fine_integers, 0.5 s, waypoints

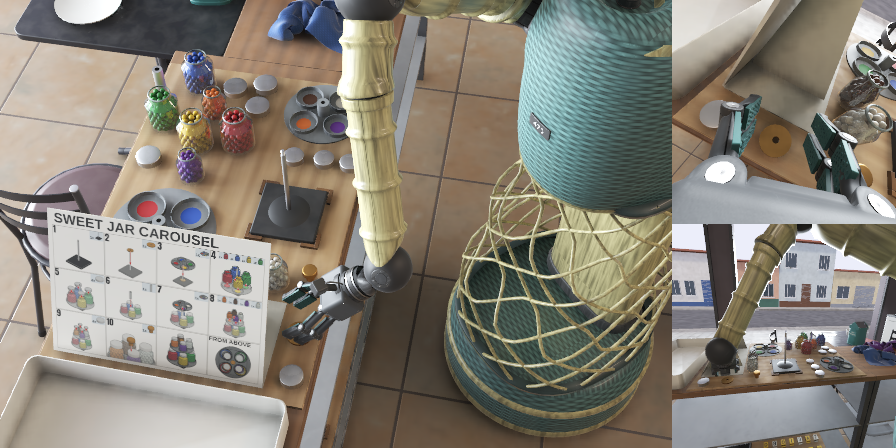R 766 31 873, 66 -35 -67, -47 -88 0, 67. Base. Camera 1120 878 2388, -28 -53 -80, -87 50 -3
76604,3119,87300,26264,-6547,11689,6715,0,0,0

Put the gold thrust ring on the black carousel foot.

77030,2829,83393,26284,-6507,11726,6715,18,0,-2
